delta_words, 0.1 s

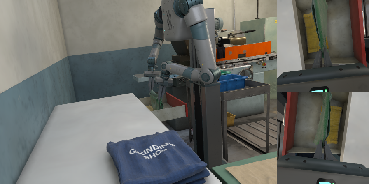R 59 436 1844, -16 95 -27, -95 -22 -20, 8. L 114 449 1599, -27 95 16, 94 22 25, 9. Base. Camera 1287, -3 23 97, 99 11 0

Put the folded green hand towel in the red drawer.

R right 15 down 23 away 4 tipleft 1 close 2 L right 10 down 25 away 2 tipaway 0 close 3 B500500500
